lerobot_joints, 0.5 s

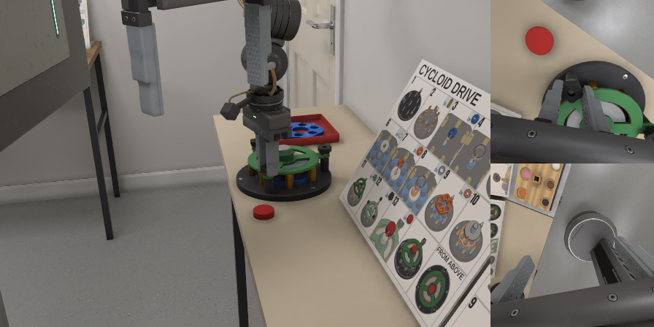R joints 145 28 -122 130 -57 35 -131, 394 -203 378, 0 0 -100, -65 -76 0, 110. L joints 95 50 -124 123 -63 -14 -168, 394 339 68, 0 0 -100, -54 84 0, 26. Torso joints 795. Base. Camera 491 -701 511, -12 91 -38, 99 11 -5
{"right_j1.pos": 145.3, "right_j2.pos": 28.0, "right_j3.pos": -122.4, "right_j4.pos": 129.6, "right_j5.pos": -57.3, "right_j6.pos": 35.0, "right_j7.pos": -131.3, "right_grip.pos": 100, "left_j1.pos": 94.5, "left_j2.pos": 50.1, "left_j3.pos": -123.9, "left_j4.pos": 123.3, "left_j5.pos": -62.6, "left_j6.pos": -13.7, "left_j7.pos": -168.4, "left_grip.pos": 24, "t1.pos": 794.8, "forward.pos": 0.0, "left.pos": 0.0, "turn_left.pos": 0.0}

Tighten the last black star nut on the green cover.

{"right_j1.pos": 145.3, "right_j2.pos": 28.0, "right_j3.pos": -122.3, "right_j4.pos": 129.6, "right_j5.pos": -57.3, "right_j6.pos": 35.0, "right_j7.pos": -131.2, "right_grip.pos": 100, "left_j1.pos": 94.5, "left_j2.pos": 49.9, "left_j3.pos": -123.9, "left_j4.pos": 123.3, "left_j5.pos": -62.6, "left_j6.pos": -13.7, "left_j7.pos": -168.4, "left_grip.pos": 33, "t1.pos": 794.9, "forward.pos": 0.0, "left.pos": 0.0, "turn_left.pos": 0.0}
